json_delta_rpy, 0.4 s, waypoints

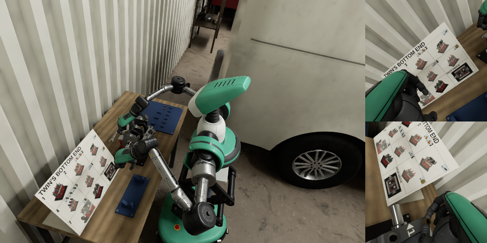R 516 45 176, 0 -1 -100, 75 66 -1, 0, tips 17 35 106, 19 57 107, 7 44 67, -10 40 59, -21 40 54. L 380 340 282, 0 1 -100, -100 1 0, 22, tips 15 -21 124, 15 -72 125, 6 -43 74, -10 -40 66, -21 -39 60. Base. Camera 96 935 1112, 9 -77 -63, -96 -23 14

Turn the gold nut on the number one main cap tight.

{"right": {"position": {"x": -1.7, "y": -1.5, "z": 0.5}, "rotation": {"roll": 0.2, "pitch": -0.3, "yaw": -51.7}, "thumb": {"thumb_x": 2.8, "thumb_y": 15.0, "thumb_z": -8.5}, "index": {"index_x": 2.9, "index_y": -14.9, "index_z": -8.7}, "middle": {"middle_x": 0.0, "middle_y": 1.0, "middle_z": -3.7}, "ring": {"ring_x": 0.0, "ring_y": 1.7, "ring_z": -3.4}, "little": {"little_x": -0.3, "little_y": 1.9, "little_z": -3.2}}, "left": {"position": {"x": 0.1, "y": -0.1, "z": -0.2}, "thumb": {"thumb_x": 0.1, "thumb_y": 0.0, "thumb_z": 0.0}, "index": {"index_x": -0.1, "index_y": -0.4, "index_z": 0.0}, "middle": {"middle_x": -0.2, "middle_y": -0.2, "middle_z": -0.6}, "ring": {"ring_x": -0.1, "ring_y": 0.1, "ring_z": -0.1}, "little": {"little_x": 0.3, "little_y": 0.0, "little_z": 0.0}}, "base": {"forward": -0.1, "left": -0.1, "turn_left": 0.0}}
